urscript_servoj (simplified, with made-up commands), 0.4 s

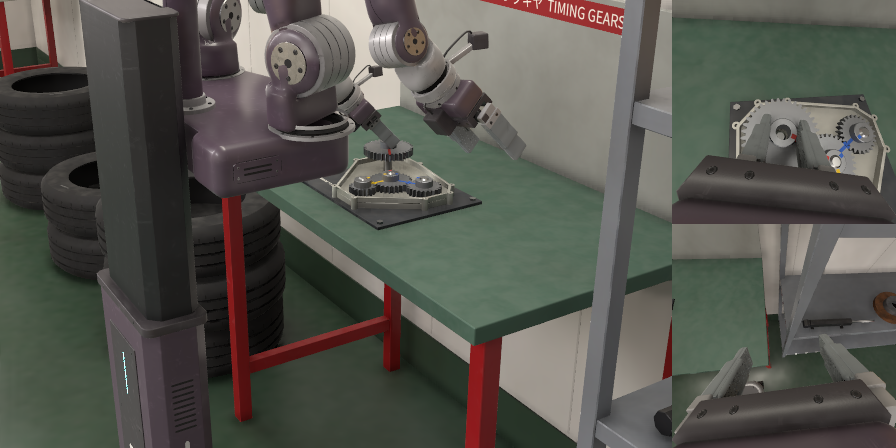R joints 64 -17 38 144 110 36 5, 277 -345 336, 67 -12 -73, 3 -98 19, 94. L joints 30 42 80 24 89 29 55, 560 351 100, 66 -18 -73, -26 -97 0, 37. Torso joints 892. Base. Camera -604 -1395 797, 46 79 -40, 86 -51 -1
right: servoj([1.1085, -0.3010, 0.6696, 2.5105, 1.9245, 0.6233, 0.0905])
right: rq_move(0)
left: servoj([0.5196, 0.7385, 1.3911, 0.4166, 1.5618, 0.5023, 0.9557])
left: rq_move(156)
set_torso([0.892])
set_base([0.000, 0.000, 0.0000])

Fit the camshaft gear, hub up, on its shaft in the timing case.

right: servoj([1.1146, -0.3069, 0.6720, 2.5082, 1.9101, 0.6234, 0.1012])
left: servoj([0.5250, 0.7717, 1.3377, 0.4708, 1.6264, 0.5083, 0.8785])
left: rq_move(184)
